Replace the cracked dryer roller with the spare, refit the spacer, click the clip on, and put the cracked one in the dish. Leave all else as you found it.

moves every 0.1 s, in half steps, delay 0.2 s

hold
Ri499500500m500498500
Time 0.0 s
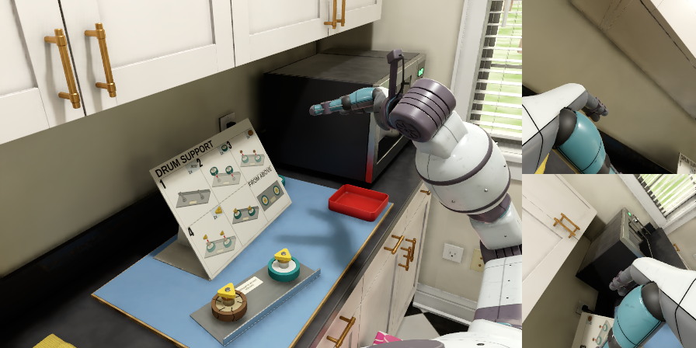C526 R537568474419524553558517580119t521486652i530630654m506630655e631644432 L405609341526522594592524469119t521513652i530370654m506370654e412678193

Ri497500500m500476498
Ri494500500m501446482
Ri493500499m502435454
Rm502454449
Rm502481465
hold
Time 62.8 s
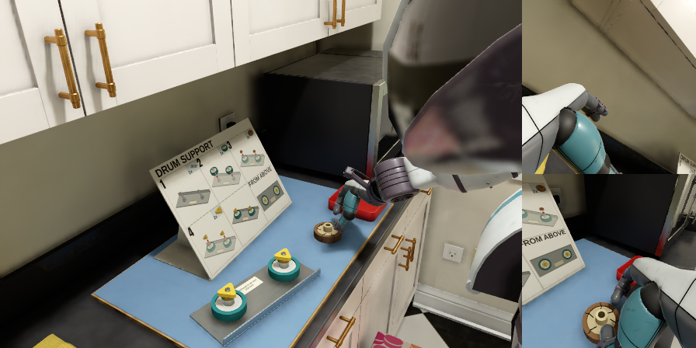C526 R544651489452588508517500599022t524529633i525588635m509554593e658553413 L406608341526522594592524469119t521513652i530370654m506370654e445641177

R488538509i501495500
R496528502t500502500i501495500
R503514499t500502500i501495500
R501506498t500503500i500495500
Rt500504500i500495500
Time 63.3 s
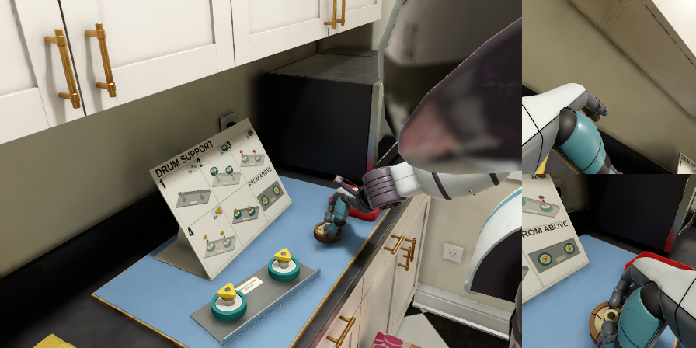C526 R539659493453588508517500599013t524533634i526580635m509554593e653558418 L405609341526522594592524469119t521513652i530370654m506370654e445641177

Rt500504500i501495500
Rt500501499i500498499
Rt500504497i501495496m500500497
Rt501508496i502491495m500499496
Rt501509496m500500496
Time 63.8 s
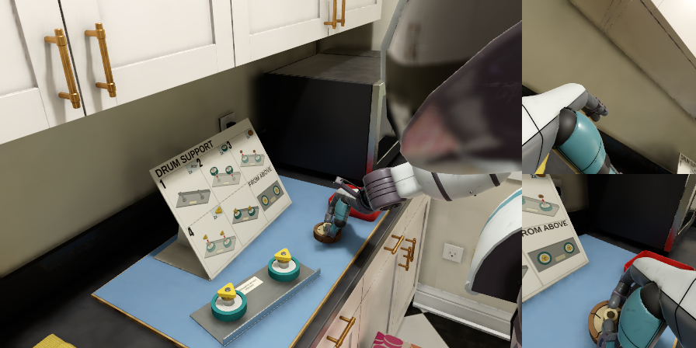C526 R539659492453588508517500599009t524535634i526575636m509554593e653559419 L405609341526522594592524469119t521513652i530370654m506370654e445641177

Rt501510497i501490496m500500496
R500492500m500500496
R502470501m500500496
R506448509i502489495m500500496e516488486
R526440530500504500500e524482480
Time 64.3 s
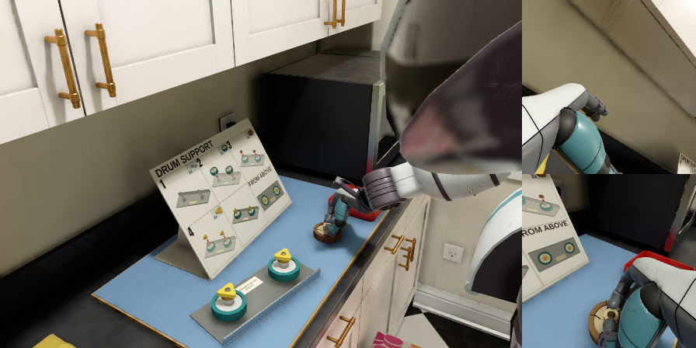C526 R539658492453588508517500599007t523537633i527574635m509554586e652558419 L405609341526522594592524469119t521513652i530370654m506370654e445641177

R548448552500508500500t502510496m500500496
R569470572500512500500
R575482585500516500500
R579490590500520500500i502490495m500502499
R575496585500520500500
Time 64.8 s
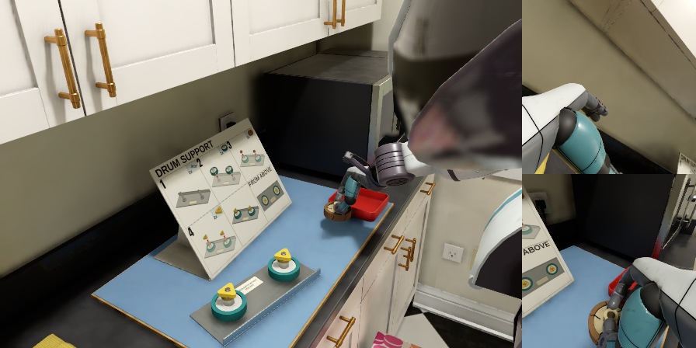C526 R550647503453588511523500597007t524537633i527574636m509554580e657554414 L405609341526522594592524469119t521513652i530370654m506370654e445640177

R562504568500514500500
R544506548
R522506525
hold
hold
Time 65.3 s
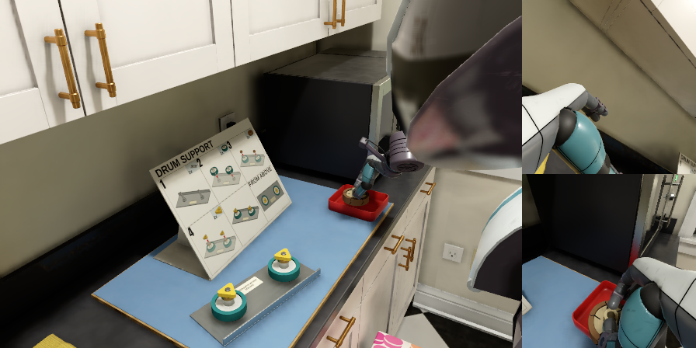C526 R565647521454587516533501594008t524537633i527574636m509556579e657553414 L405609341526522594592524469119t521513652i530370654m506370654e445640177

hold
R506496520501500498500
R515498542500500496500
R518512548499500495500
R515530537
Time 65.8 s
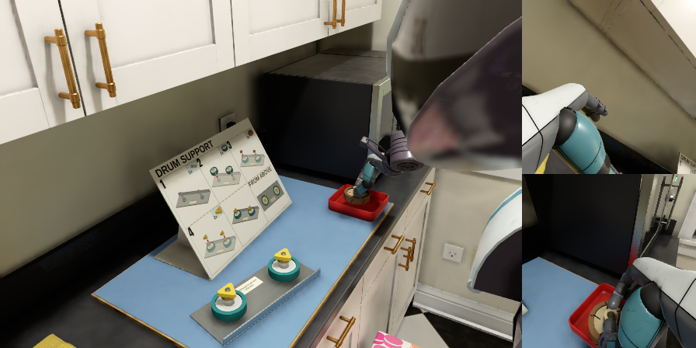C526 R566647523455588516533500594008t524537633i527574636m509556579e656553415 L405609341526522594592524469119t521513652i530370654m506370654e445640177

R506542520
R503544507501500498500
R500536500
R498524499
hold
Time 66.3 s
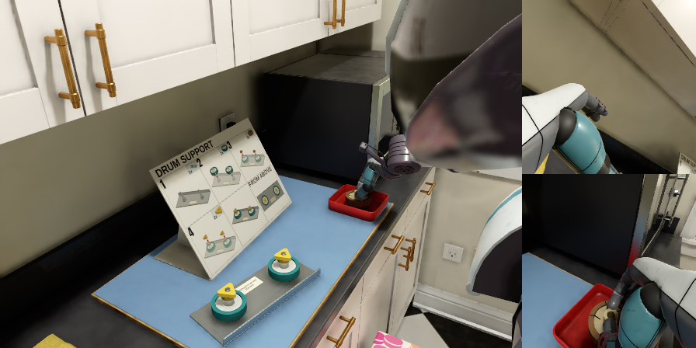C526 R569655530457589515533500594008t524537633i527574636m509556579e652557419 L405609341526522594592524469119t521513652i530370654m506370654e445640177

R501504498
hold
hold
hold
R500502500t502505498i501495497
Rt499500500i500499500
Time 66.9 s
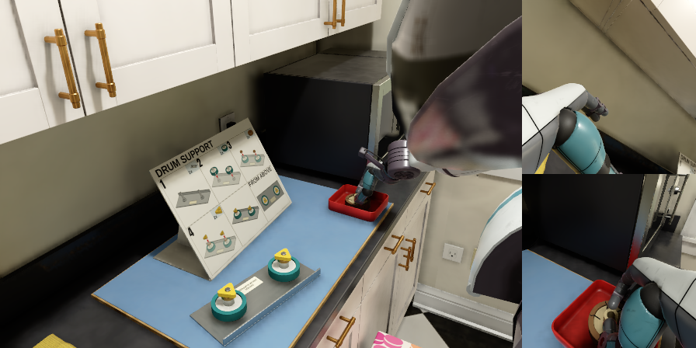C526 R569657530457589516533500594008t524537633i527574636m509556579e651558420 L405609341526522594592524469119t521513652i530370654m506370654e445640177

Rt500499500i500501500
hold
Rt500499500i500501500
Rt500498500
Rt500494501i499505499m500500501
Rt500491501i498512499m500499506
R500492500t500499500i499505500m500500507
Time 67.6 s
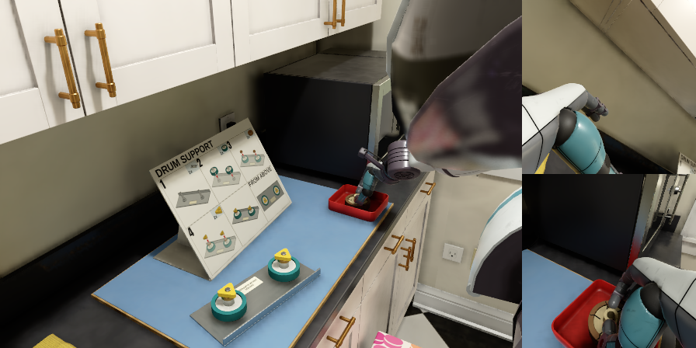C526 R569658530457589516533500594011t523535633i527576636m509556579e651558420 L405609341526522594592524469119t521513652i530370654m506370654e445640177

R500472500t501499499i500503500m500500507
R501444498t501497499i500503500m500500507e519488484
R501420491t500492502i499508499m500499506
R501410475t498491509i498510504
R504414451t497490514i497510510
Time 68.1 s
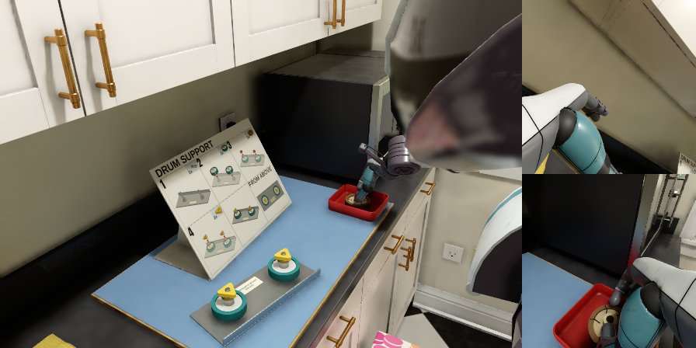C526 R569653530457589516533499594021t524528633i526585635m509555589e653557418 L405609341526522594592524469119t521513652i530370654m506370654e445640177

R504424428t498495508
R504436413t498499502i499503504
R505444407t499501498
R505452407
R504458416t502500499
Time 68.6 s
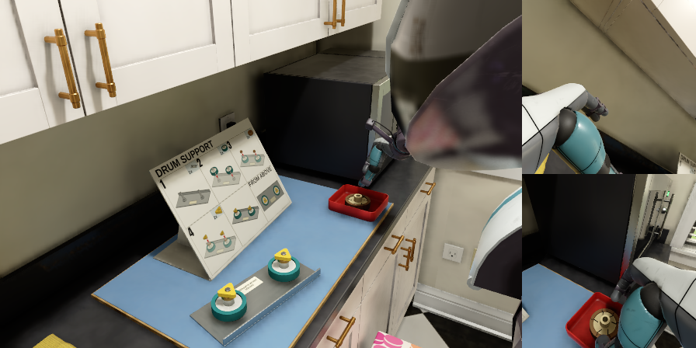C526 R569633517457589516534499594038t521517645i522598645m509554592e663547408 L405609341526522594592524469119t521513652i530370654m506370654e445640177

R503468434e529478459
R503480457
R500492481
hold
R497502501
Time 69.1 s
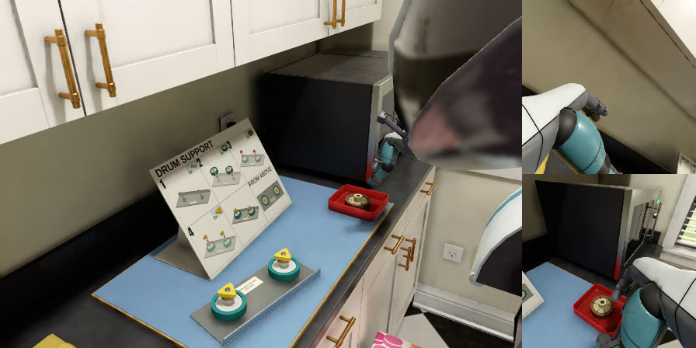C526 R570623498457589516534499594038t522518644i522599645m509554592e671540397 L405608341526521594592524469119t521513652i530370654m506370654e445640177

hold
hold
hold
hold
hold
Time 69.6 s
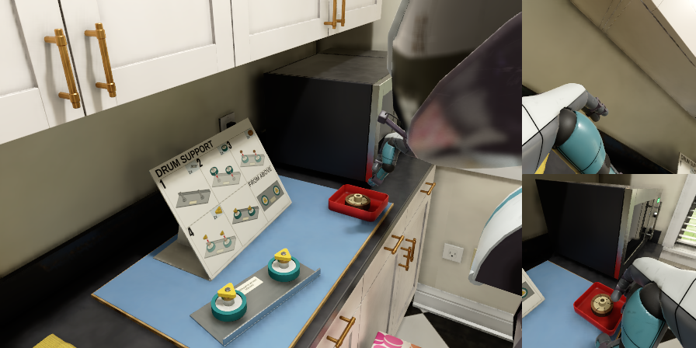C526 R570623497457589516533500594038t523518644i522599645m509554592e671539396 L405609341526522594592524469119t521513652i530370654m506370654e445640177

hold
hold
hold
hold
hold
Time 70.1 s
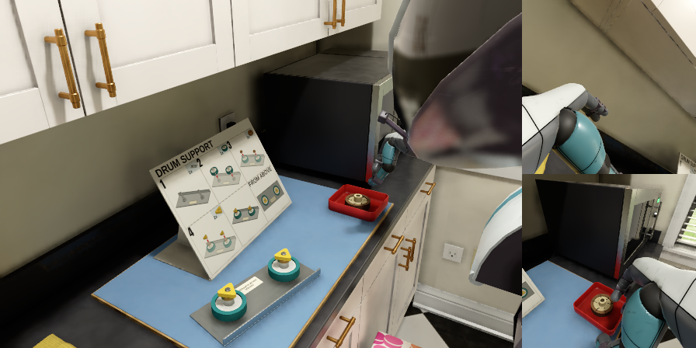C526 R570623497457589515533500594038t523518644i522599645m509554592e671539396 L405609341526522594592524469119t521513652i530370654m506370654e445640177

hold
hold
hold
hold
hold
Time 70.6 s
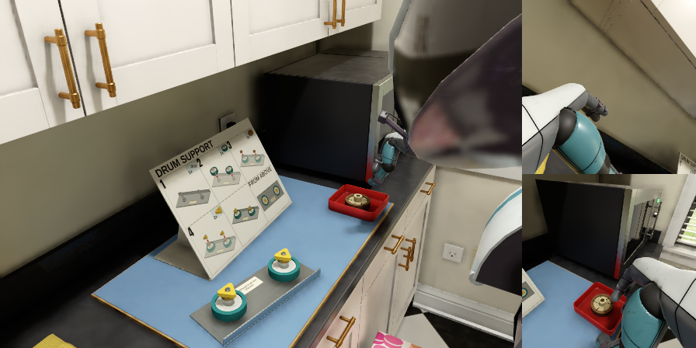C526 R570623497457589515533500594038t523518644i522599645m509554592e671539396 L405609341526522594592524469119t521513652i530370654m506370654e445640177

done
